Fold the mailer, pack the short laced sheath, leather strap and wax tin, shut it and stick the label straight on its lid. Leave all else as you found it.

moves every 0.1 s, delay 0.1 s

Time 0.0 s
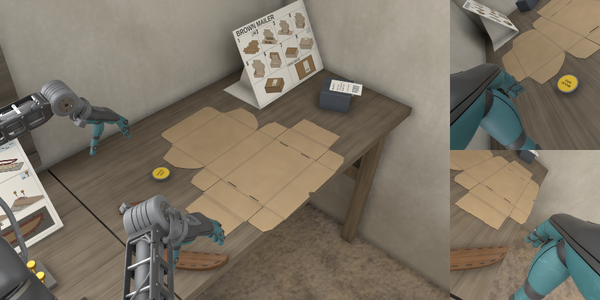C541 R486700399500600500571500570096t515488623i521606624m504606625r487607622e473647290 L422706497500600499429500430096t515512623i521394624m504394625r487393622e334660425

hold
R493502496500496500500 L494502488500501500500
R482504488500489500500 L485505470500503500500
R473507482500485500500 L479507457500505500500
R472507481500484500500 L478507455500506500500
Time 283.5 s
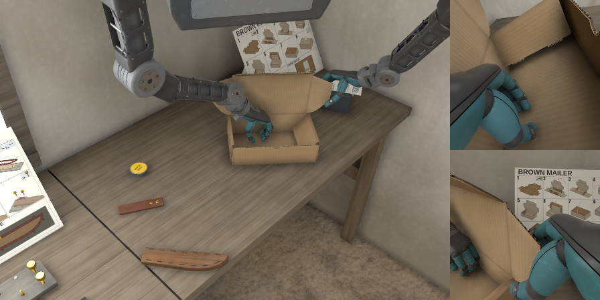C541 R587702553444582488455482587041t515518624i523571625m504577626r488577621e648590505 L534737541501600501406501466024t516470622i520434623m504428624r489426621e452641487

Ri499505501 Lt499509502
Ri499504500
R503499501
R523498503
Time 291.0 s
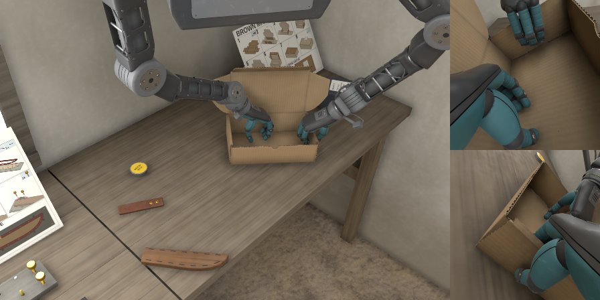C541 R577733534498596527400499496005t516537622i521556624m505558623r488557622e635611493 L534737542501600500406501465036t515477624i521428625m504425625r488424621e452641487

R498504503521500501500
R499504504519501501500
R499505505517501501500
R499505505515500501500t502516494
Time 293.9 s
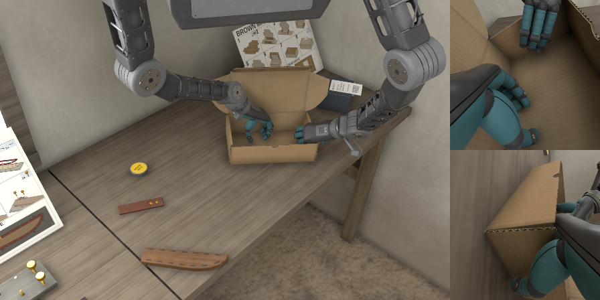C541 R576734536495574567400497496031t515524624i521570625m504570625r487571622e607621462 L534737542501600501406501465036t516477624i521428625m504425625r488424621e452641487

R504486503494499499500
R503468502491500499500
R502454496489500500500e552458506
R507454493487503503500e549456512
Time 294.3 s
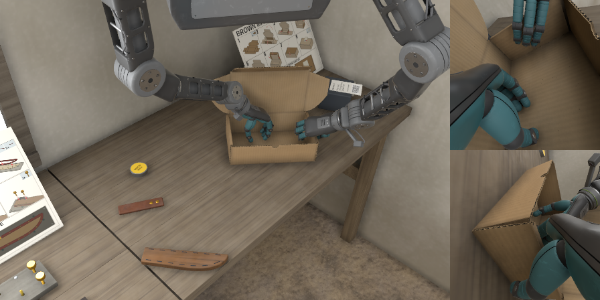C541 R577728536497581559400499496042t515518624i521575625m504575625r487577622e618614464 L534737542501600500406501465035t516477624i522428625m504425625r488424621e452641487

R516463497486508506500
R525474501485514509500
R533481503485517512500
R537484505484519513500
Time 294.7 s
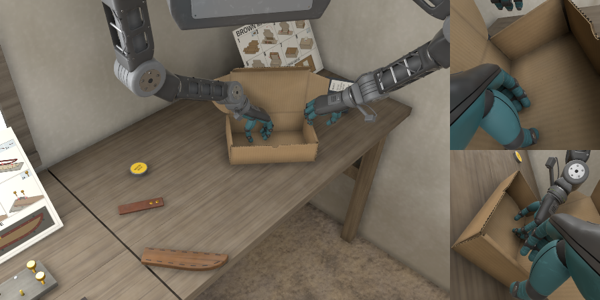C541 R583712534496591541401491509043t515518624i521576625m504576625r487577622e636597469 L534737542501600501406501465036t516477624i521428625m504425625r488424621e452641487

R538485505484519513500
R532487511484519512500
R522491518484519512500
R515493524484520512500
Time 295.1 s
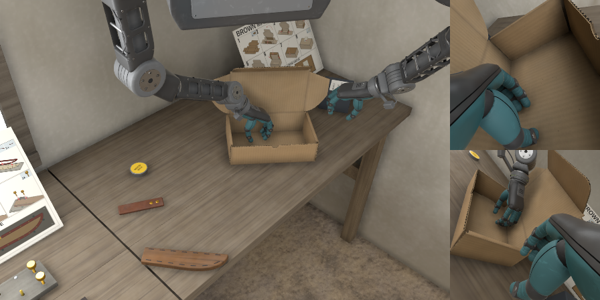C541 R598705536486597520411479540043t515518624i521576625m504576625r487577622e641589472 L534737542501600501406501465035t515477624i521428625m504425625r488424621e452641487

R513494524483520512500
R514494524483519512500
R514494524484519513500
R508493522484519513500
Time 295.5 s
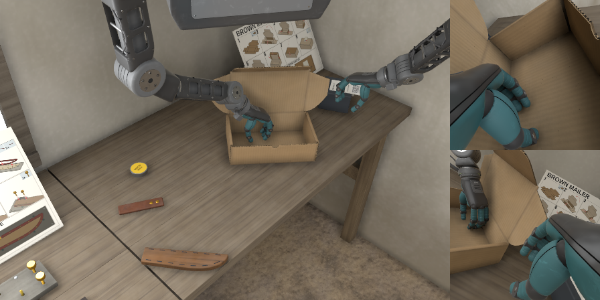C541 R604702546471596502431478569043t515518624i521576625m504576625r487577622e645588482 L534737542501600501406501465036t516477624i521428625m504425625r488424621e452641487

R499492518484519512500
R493492515484519512500
R490492514484519512500
R492494511488514509500
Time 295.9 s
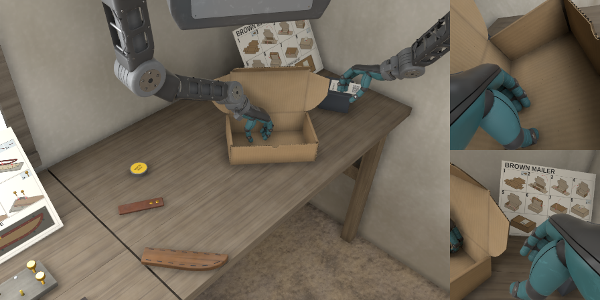C541 R604698554452587490458487590043t515518624i521576625m504576625r487577622e647587490 L534737542501600501406501465036t516477624i521428625m504425625r488424621e452641487

R496497505495506504500
hold
R500500499500500500500
hold
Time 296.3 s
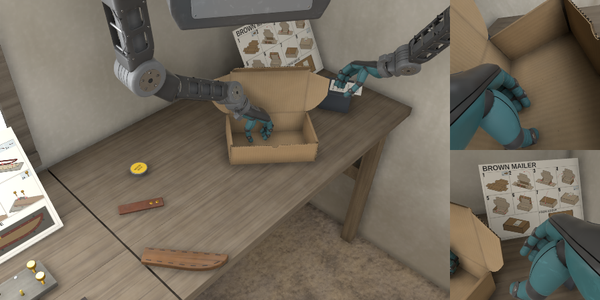C541 R602696557443581488471494596043t515518624i521576625m504576625r487577622e648586492 L534737542501600501406501465036t516477624i521428625m504425625r488424621e452641487

R488505499502500500500
R471513499504501500500
R469514493505501500500
R481508484504500500500
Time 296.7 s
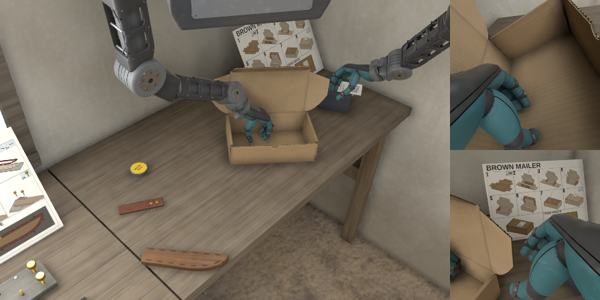C541 R594700556443582491472490596043t515518624i521576625m504576625r487577622e646590490 L534737542501600501406501465036t516477624i521428625m504425625r488424621e452641487

R493504477503500500500
R496502476504500500500e490504473
R494502475e490503474
R491502476501500501500e493501480
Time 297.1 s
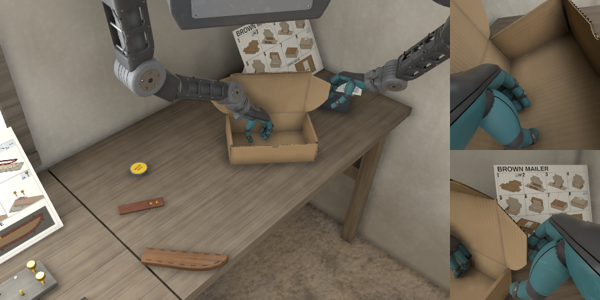C541 R591701548443582496472485595044t515518624i521577625m504576625r487577622e642594480 L534737542501600501406501465036t515477624i521428625m504425625r488425621e452641487

R492501484
R495500492
hold
Ri501497501
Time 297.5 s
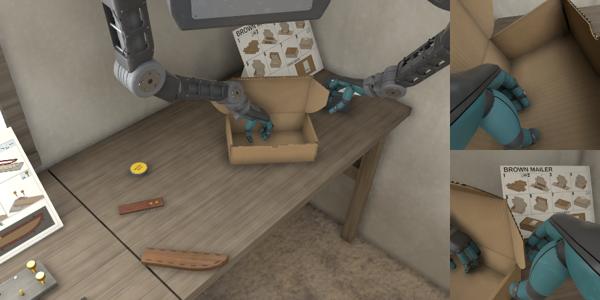C541 R589702542443582497472484595044t515518624i521578625m504576625r487577622e640594474 L534737542501600501406501466036t515477624i521428625m504425625r488425621e452641487

hold
R495501496i501497500
R488501490
R483501487
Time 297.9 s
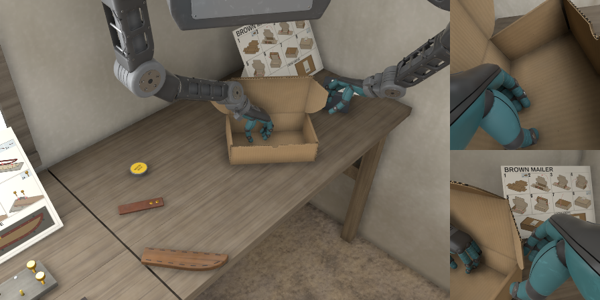C541 R587702541443582497472484595043t515518624i521576626m504576625r487577622e640594474 L534737542501600501406501466036t515477624i521428625m504425625r488425621e452641487

R481500489
R481499493499499500500
R482499496
R487500498499499500500
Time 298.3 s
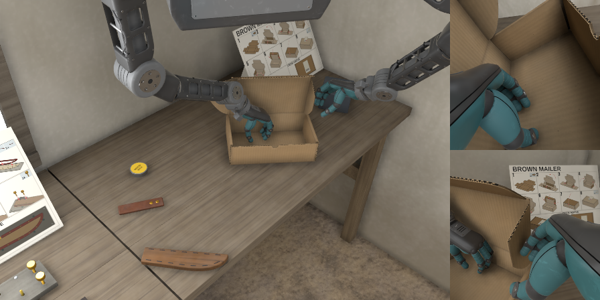C541 R580701537443582496472485595043t515518624i521575626m504576625r487577622e638594471 L534737542501600501406501466036t515477624i521428625m504425625r488425621e452641487

R493500499499500500500
R505499504
R517499508
R526499512499499500500i500501500
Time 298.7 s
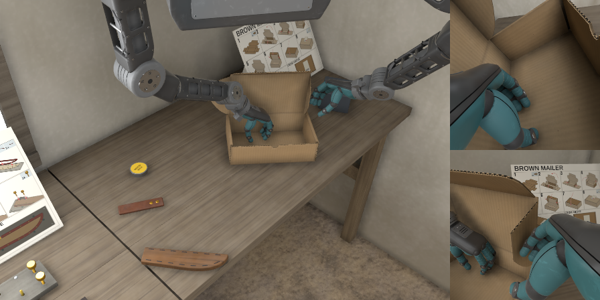C541 R580701538443582495472486595042t515518624i521574625m504576625r487577622e639594472 L534737542501600501406501465035t515477624i521428625m504425625r488425621e452641487

R529498512i500502500
R532494512
R535491509
R527492506
